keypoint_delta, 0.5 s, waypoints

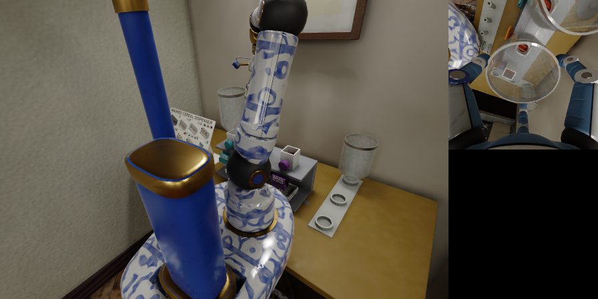R 119 279 849, 0 100 0, 67 0 74, 115, tips 0 -67 147, 56 32 147, -56 32 147. Base. Camera 716, -4 52 85, 100 8 0

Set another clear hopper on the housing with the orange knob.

R500508500518499520482499481t500507501i491495501m510496501 B500500500
